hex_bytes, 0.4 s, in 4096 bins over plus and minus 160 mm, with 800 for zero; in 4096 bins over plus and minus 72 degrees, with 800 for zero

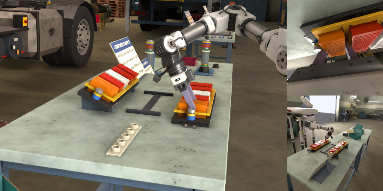R 189 368 1326, 48 87 -10, 22 -1 98, 57. Base. Camera 427, 1 25 97, 100 -4 0

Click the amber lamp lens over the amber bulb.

7F87FD7D88068017FA57F800800800
